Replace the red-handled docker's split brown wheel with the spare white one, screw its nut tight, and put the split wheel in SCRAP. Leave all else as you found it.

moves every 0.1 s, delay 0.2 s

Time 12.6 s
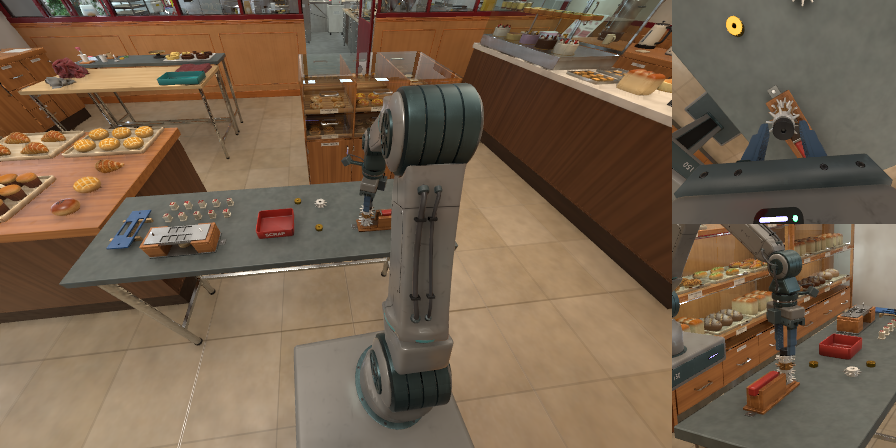C548 R526634394500600500562500578043e524533317

R500500500500547500500
R500500499500531499500
R500500499500515499460
R501500500500505500460
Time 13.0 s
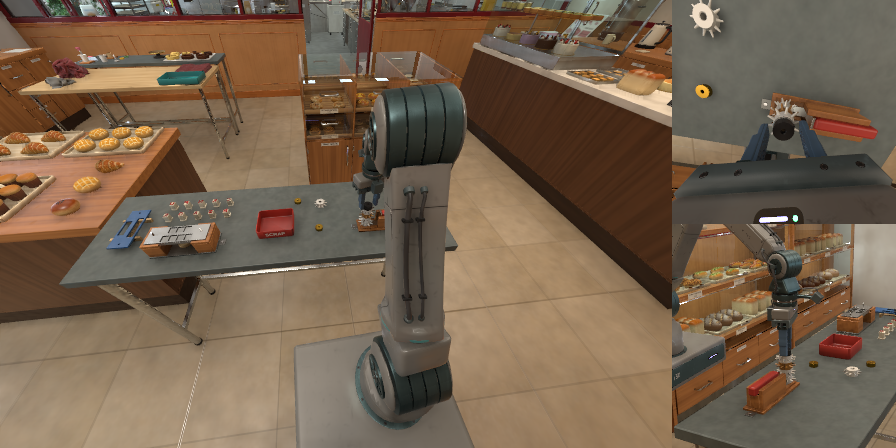C548 R526634394500600500596500526043e521533317

R501500500500501500460
hold
R500500500500497500500
R500500500500486500500
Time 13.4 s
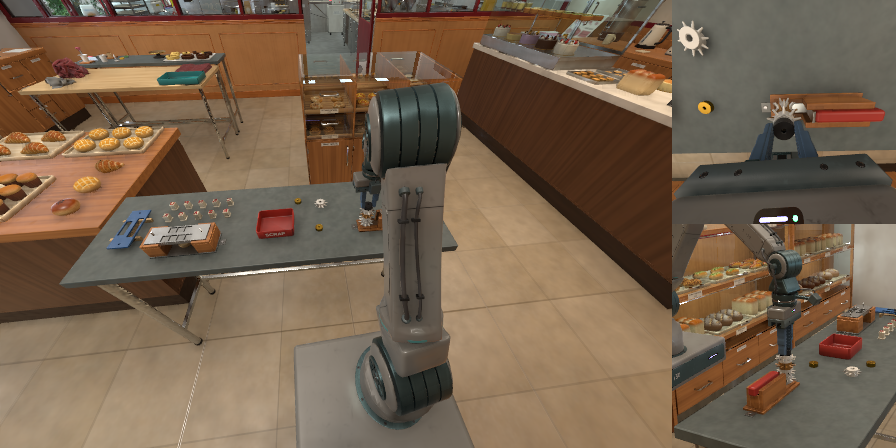C548 R526634393500600500598500519029e520533317

R500500500500473500500
R500500500500458501500
R500500500500446501500
R500500500500441501500
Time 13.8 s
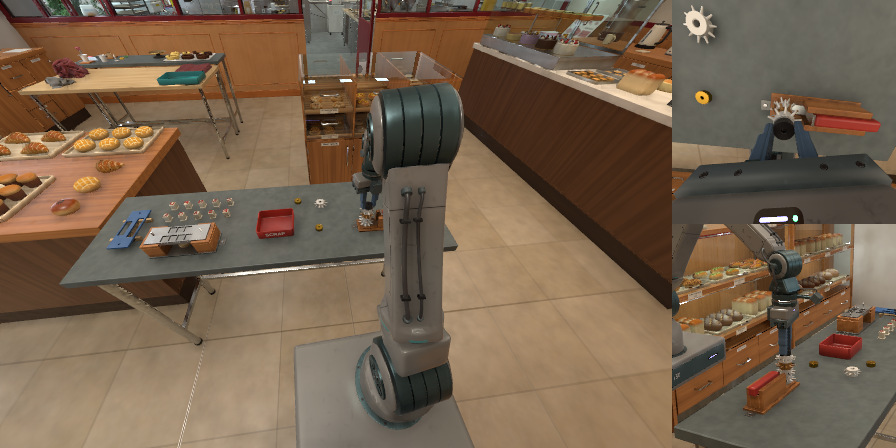C548 R526634393500600500590500544029e522533317

R500500500500440501500
R500500500500440501500
R500500500500440501500
R500500500500440501500
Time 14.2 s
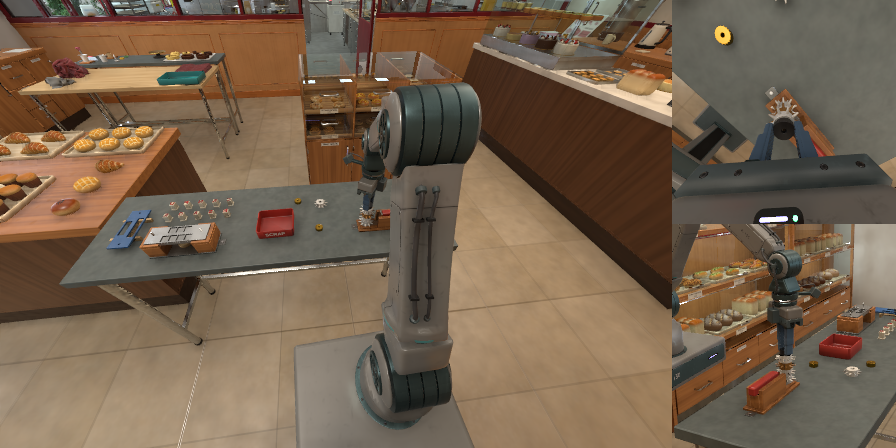C548 R526634394500600500527499596029e527533317

R500500500499440501500
R500500500499440500500e515501502
R500500500500441500500
R500500500500441501500
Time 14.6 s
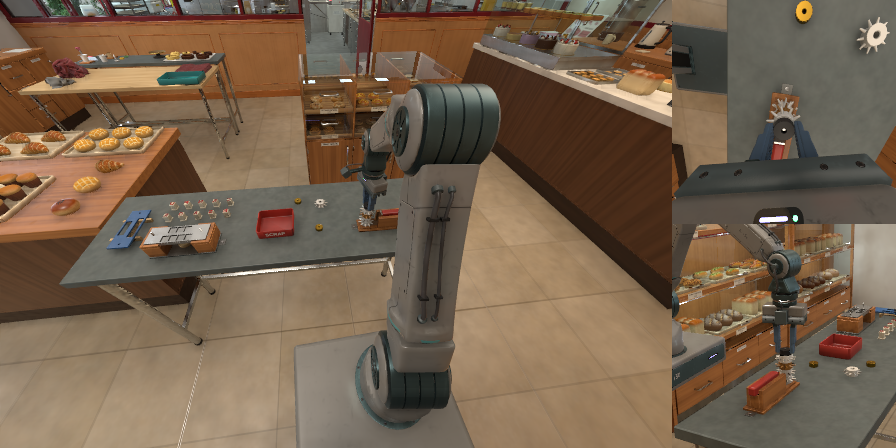C548 R526634393500600500435500576029e532533317

R500500500500440501500
R500500500500440500500
R500501500500440500500
R500501500500440500500
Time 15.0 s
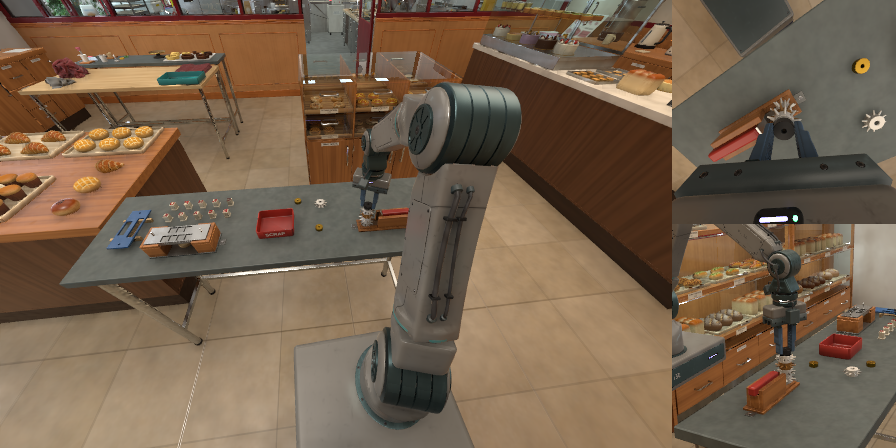C548 R526634393500600501400500501029e537533317

R500501500499440500500
R500501500499440500500
R500501500500440500500
R500501500500440500500e517504502
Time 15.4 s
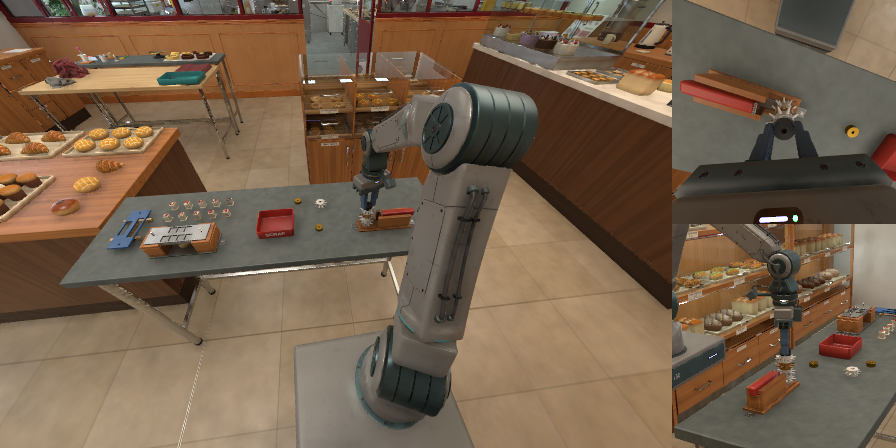C548 R526634394500600500434500425029e542534318

R500501500500440500500
R500501501500440500500
R500501500500440500500
R500501500500440500500
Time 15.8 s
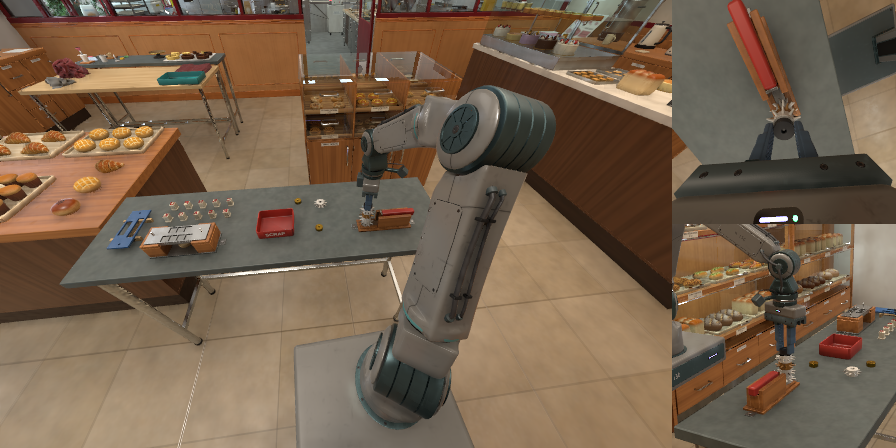C548 R526634393500600500504500400029e549536318

R500501500500441500500
R500501500500441500500
R500501501500440500500
R500501501500441500500e523512505
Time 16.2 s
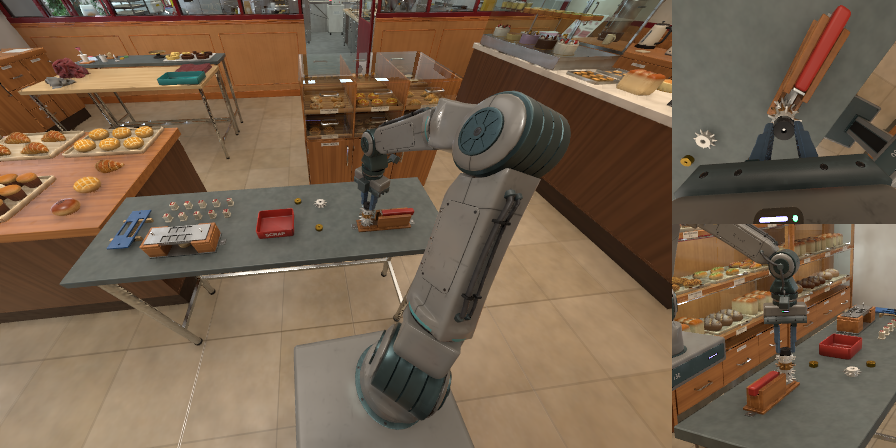C548 R526634393500600501584500446029e556538319

R500501501500444500500
R500501500500456500500
R500501500500471500500
R500501500500485500500
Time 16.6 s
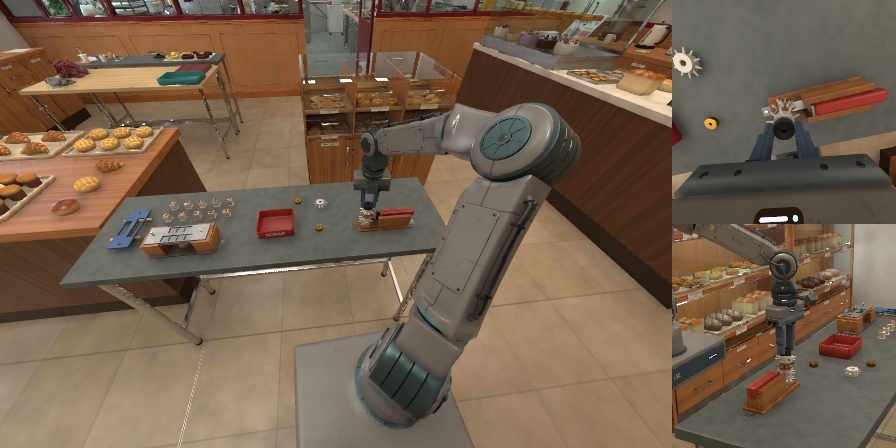C548 R526634394500600500599500515029e564543321

hold
hold
R500501501500501500514
hold
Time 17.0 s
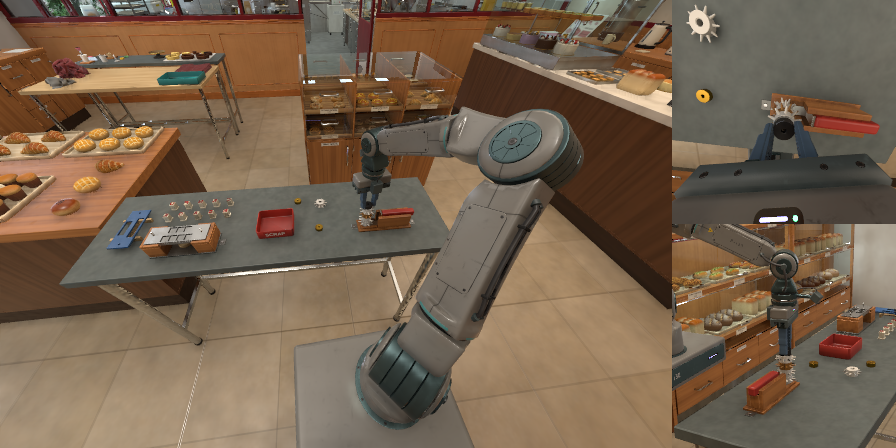C548 R526634393500600500594500533029e565543322

hold
hold
R500499499500502500500
R500500500500514500500
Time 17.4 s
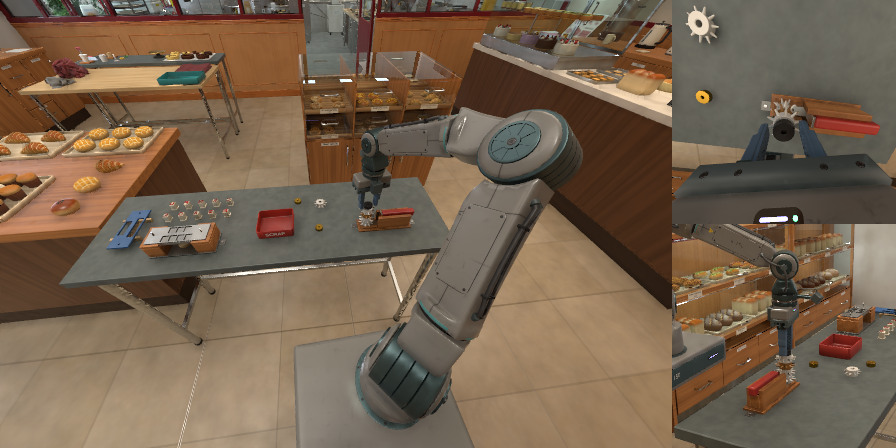C548 R526635394500600500594500533043e565544322

R500500500500529499500
R500500500500544499500
R500500499500555500500
R500500499500561500500
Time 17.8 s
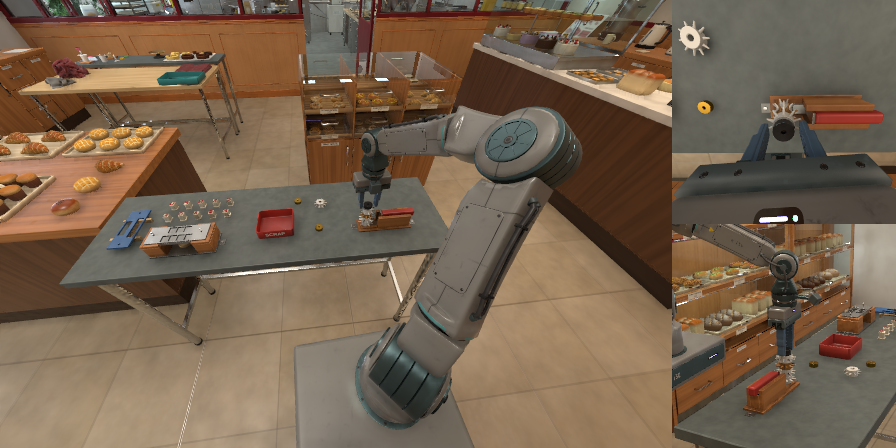C548 R526635394500600500600500496043e561541321

R500499500500562500500
R499499501500561499500
R500500500500561499500
R500500500500562500500
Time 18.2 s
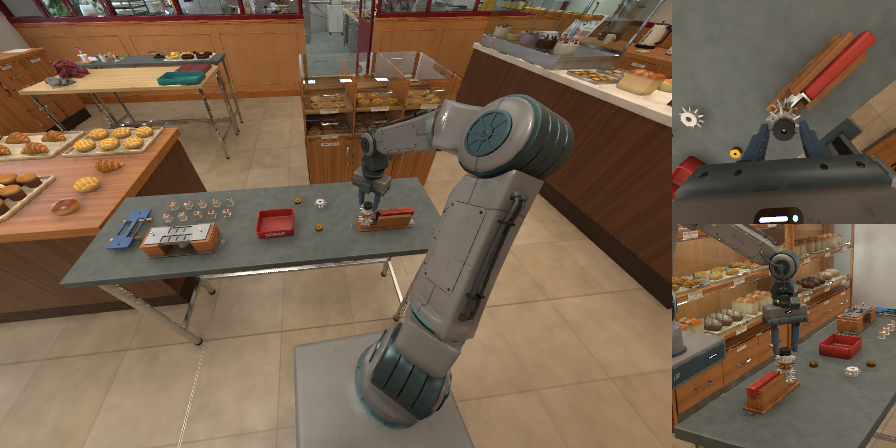C548 R526634394500600500560500420043e552537319

R500500500500562500500
R500500499500562499500e487496498
R500500500500561499500
R501499500500561500500
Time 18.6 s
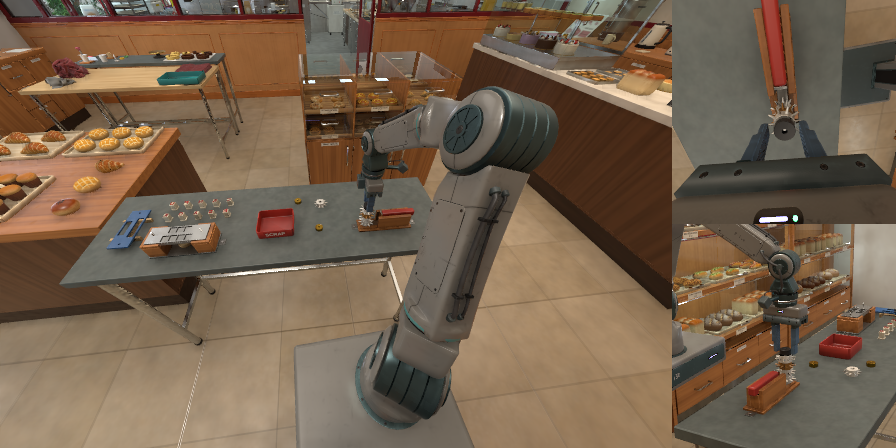C548 R526634394500600500476500403043e545535318

R500500500500562500500
R500500500500562499500
R500500500500562499500
R500499500500561500500
